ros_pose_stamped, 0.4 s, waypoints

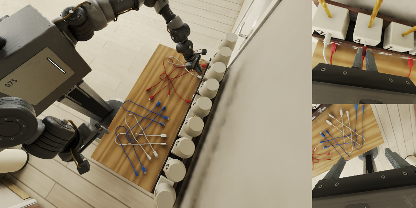R 456 -31 1210, 0 0 -100, 0 -100 0, 110. L 513 657 936, 62 17 -77, 27 -96 0, 11. Camera 668 110 1728, -26 23 -94, 74 67 -4
right_pose: {position: {x: 0.4557, y: -0.0310, z: 1.2100}, orientation: {x: 1.000, y: 0.000, z: 0.000, w: 0.000}}
right_gripper: {position: 0.1100}
left_pose: {position: {x: 0.5128, y: 0.6570, z: 0.9355}, orientation: {x: -0.932, y: -0.126, z: -0.338, w: 0.046}}
left_gripper: {position: 0.0110}

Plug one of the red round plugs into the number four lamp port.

right_pose: {position: {x: 0.4556, y: -0.0310, z: 1.2100}, orientation: {x: 1.000, y: 0.000, z: 0.000, w: 0.000}}
left_pose: {position: {x: 0.5222, y: 0.6600, z: 0.9360}, orientation: {x: -0.932, y: -0.126, z: -0.338, w: 0.046}}
left_gripper: {position: 0.0000}
